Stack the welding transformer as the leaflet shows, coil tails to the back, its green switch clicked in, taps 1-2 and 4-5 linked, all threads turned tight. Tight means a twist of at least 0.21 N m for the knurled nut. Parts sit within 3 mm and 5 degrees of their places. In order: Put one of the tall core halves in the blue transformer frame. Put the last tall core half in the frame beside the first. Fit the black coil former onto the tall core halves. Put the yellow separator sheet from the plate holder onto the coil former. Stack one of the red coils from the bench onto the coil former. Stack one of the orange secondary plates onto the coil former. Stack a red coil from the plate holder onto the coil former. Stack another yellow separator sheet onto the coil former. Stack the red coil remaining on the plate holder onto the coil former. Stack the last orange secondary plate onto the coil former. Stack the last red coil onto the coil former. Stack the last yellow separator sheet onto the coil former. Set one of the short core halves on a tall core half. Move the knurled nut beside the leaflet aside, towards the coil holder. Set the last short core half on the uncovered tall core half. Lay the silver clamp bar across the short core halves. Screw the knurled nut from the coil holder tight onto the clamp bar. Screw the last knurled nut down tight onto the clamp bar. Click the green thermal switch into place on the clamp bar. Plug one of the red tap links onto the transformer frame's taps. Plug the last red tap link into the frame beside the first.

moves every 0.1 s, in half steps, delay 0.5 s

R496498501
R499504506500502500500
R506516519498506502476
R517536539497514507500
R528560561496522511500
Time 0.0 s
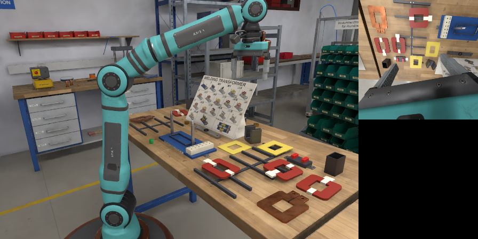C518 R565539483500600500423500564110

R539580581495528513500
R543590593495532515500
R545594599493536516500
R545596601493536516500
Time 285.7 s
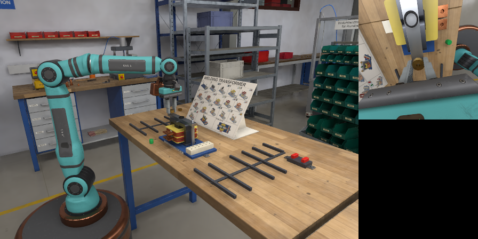C518 R489591556500600500411500455027

R500496502500642500500
R500496502500642498500
R500496500500642498500
R500496500500642498500
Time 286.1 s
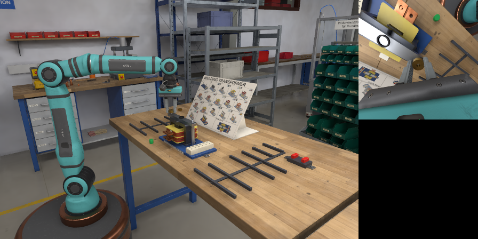C518 R489591556500600500407500536027

R502496500500642498500
R502496500500642498500
R502496500500642498500
R502496500500642498500
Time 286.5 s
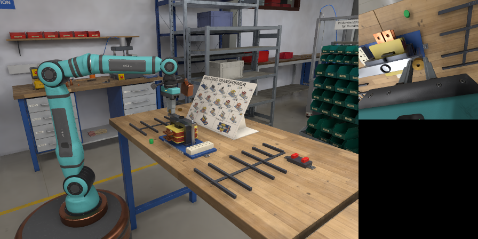C518 R489591556499600500464500593027

R502496500500642498500
R500496498500642500500
R500496498500642500500
R500496498500642500500
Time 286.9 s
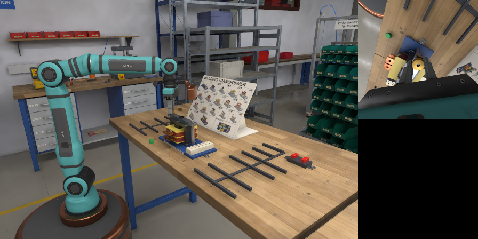C518 R489591556500600500545500590027

R500496498500642500500
R500496498500642500500
R500496498500642500500
R500496498500632500500
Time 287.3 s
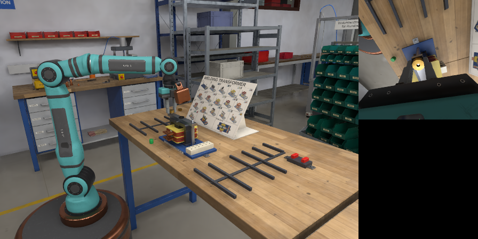C518 R489591556500600501596500527027

R498494498500614500500
R498494498500582500500
R498494498500546500500
hold
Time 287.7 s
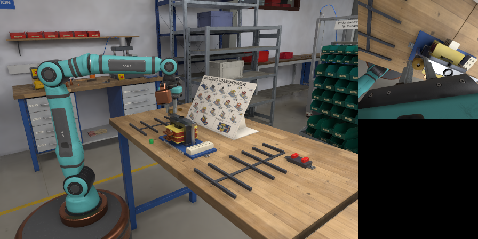C518 R489591556500600500585500447027

R498494498500506500500
hold
hold
R498494498500500500510
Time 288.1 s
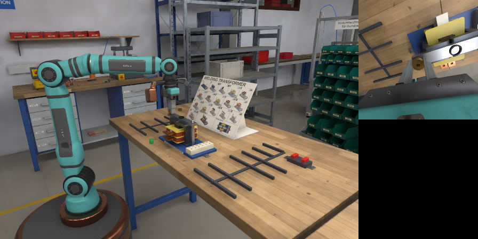C518 R489591556500600500538500407027

R498494498500500500509
hold
hold
R498498500500496500500
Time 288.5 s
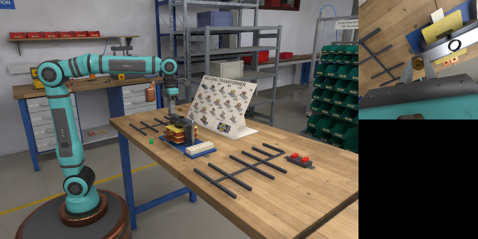C518 R489591556500600500533500406027

R496498501500472500500
R496498501500444500500
R496498501500408500500
R498498500500382500500
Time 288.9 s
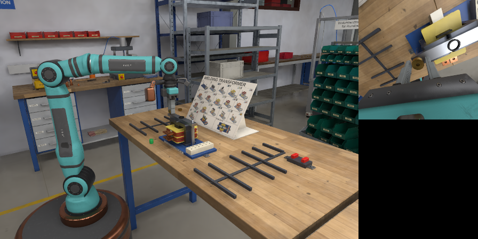C518 R489590556500600500533500406036

R498498498500366500500
R498498498500360500500
R498496498500360498500
R498496500500360498500
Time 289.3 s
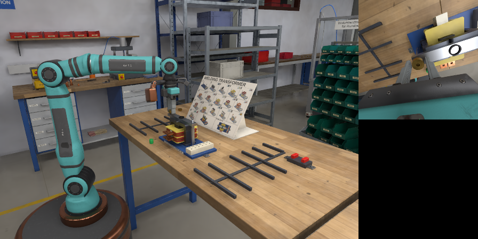C518 R489590556500600500558500418036

R496496501500360498500
R496498501500358498500
R496498501500358498500
R498498498500358500500
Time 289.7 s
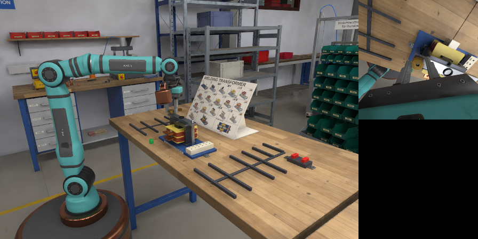C518 R489591556500600500599500485036

R498498498500360500500
R498498498500360500500
R496496501500360498500
R496496501500360498500
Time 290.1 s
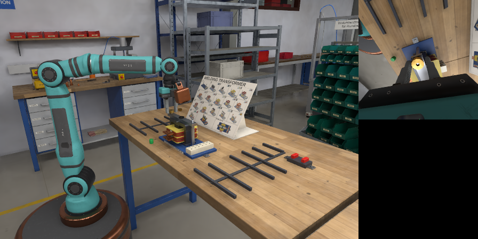C518 R489591556500600500577500563036

R496496501500360500500
R498498498500358500500
R498498498500358500500
R498498498500360500500
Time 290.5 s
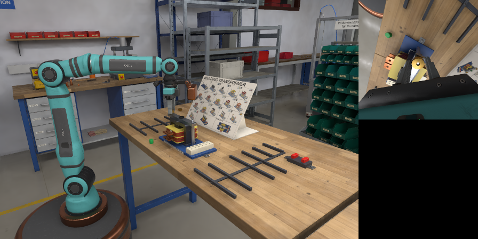C518 R489591556500600500505500600036

R498498500500360500500
R498498500500360502500
R498498500500358502500
R496496499500360500500
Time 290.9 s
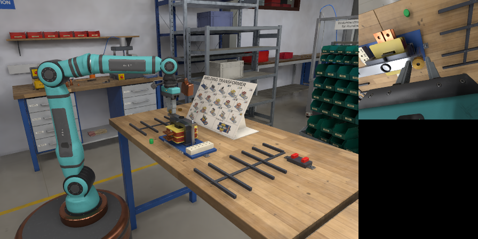C518 R489591556501600500429501571036

R496496499500360500500
R496496499500362500500
R498498500500378500500
R498498500500400500500
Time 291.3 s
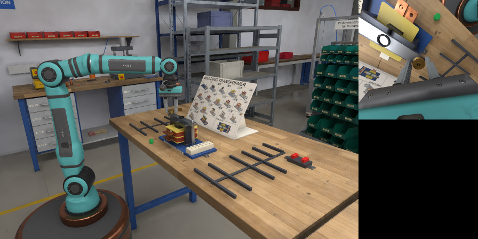C518 R489591556500600500400500496036

R498498500498438500500
R498498500498470500500
R498498500
R498498500500498500464
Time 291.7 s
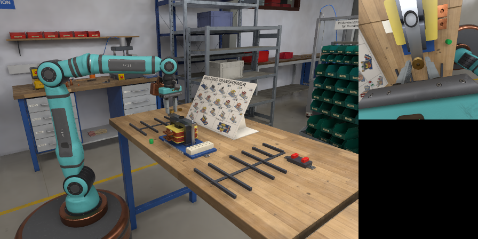C518 R489590556500600500434501425036

hold
hold
hold
R496496501500506500500
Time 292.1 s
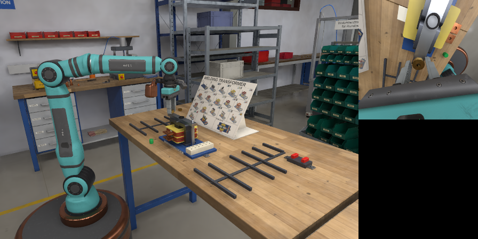C518 R489591556500600500457500410036

R496496501500528500500
R496496501500558500500
R498496500500592500500
R498496500502618500500
R498496500502634500500
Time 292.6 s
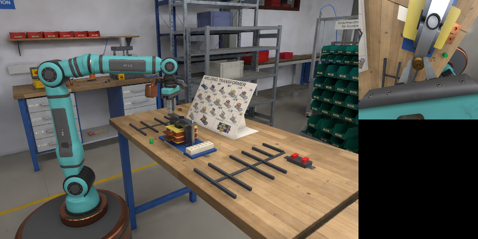C518 R489591556500600500457500410027

R498496500500642500500
R498496502500642500500
R498496502500642498500
R498496502500642498500
